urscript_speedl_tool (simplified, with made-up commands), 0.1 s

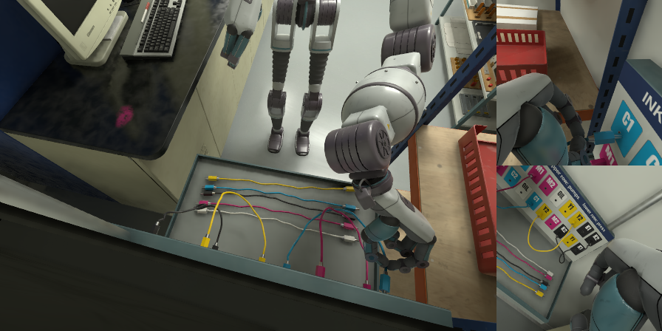R -61 406 514, -31 95 0, -25 -8 -97, 17, tips 24 32 134, 25 84 135, 9 54 93. L 232 539 52, -16 81 -57, -98 -6 20, 0, tips 26 -49 135, 30 -66 137, 9 -56 79. Base. Camera 1539, -7 88 46, 100 7 0

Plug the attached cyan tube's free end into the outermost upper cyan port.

right: speedl(in_tool([0.000, 0.000, 0.000, 0.00, 0.00, 0.00]), a=5)
right: rq_move(219)
right: set_thumb([0.000, 0.000, 0.000])
right: set_index([0.000, 0.000, 0.000])
right: set_middle([0.000, 0.000, 0.000])
left: speedl(in_tool([0.002, 0.005, 0.004, 0.00, 0.00, 0.00]), a=5)
left: rq_move(255)
left: set_thumb([0.000, -0.030, -0.020])
left: set_index([0.000, 0.020, -0.020])
left: set_middle([0.000, 0.000, 0.000])
set_base([0.000, 0.000, 0.00])
